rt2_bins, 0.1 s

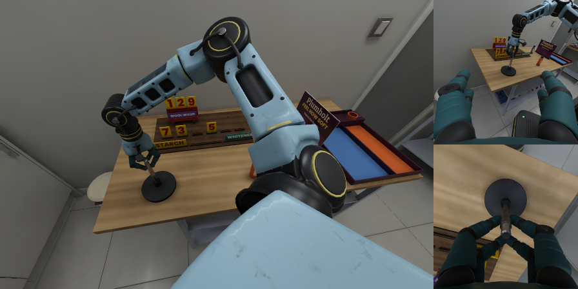R 500 -189 970, 0 0 -100, 44 90 0, 9, tips 18 -12 130, 19 13 131, -19 5 127, -19 -4 128. L 455 262 1114, 19 -95 -26, -95 -24 18, 112, tips 19 66 131, 19 -66 131, -19 -66 131, -19 66 131. Base. Head -54 47. Camera 101 -64 1428, 40 -55 -73, -81 -59 0

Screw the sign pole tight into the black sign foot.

0 129 130 128 128 128 149 255 128 126 130 128 131 132 128 131 132 128 125 131 128 128 128 128 128 128 0 128 128 128 128 128 128 128 128 128 128 128 128 128 128 128 128 128
